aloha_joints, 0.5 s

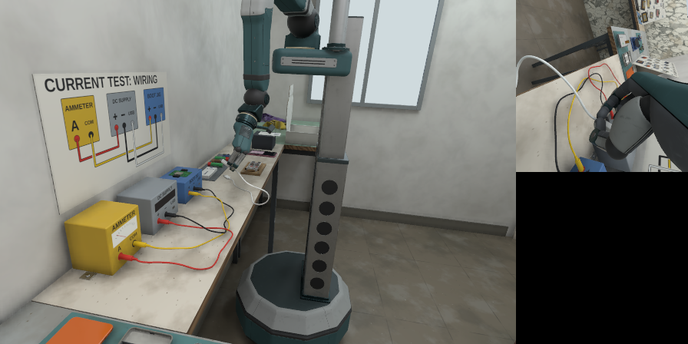R joints -71 67 117 -46 -40, 221 437 120, 43 5 -90, -21 98 -5, 0, tips 17 36 106, 19 51 109, 6 45 63. Torso joints 916. Base. Camera 7 1261 412, 15 -93 -33, -98 -17 4
[-1.240, 1.171, 2.045, -0.796, -0.700, 0.00, 0.017, 0.036, 0.106, 0.019, 0.051, 0.109, 0.006, 0.045, 0.063, 0.916, 0.000, 0.000, 0.000]

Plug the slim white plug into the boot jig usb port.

[-1.096, 1.244, 2.031, -0.844, -0.728, 0.00, 0.019, 0.044, 0.103, 0.021, 0.042, 0.102, 0.006, 0.045, 0.063, 0.916, 0.000, 0.000, 0.000]
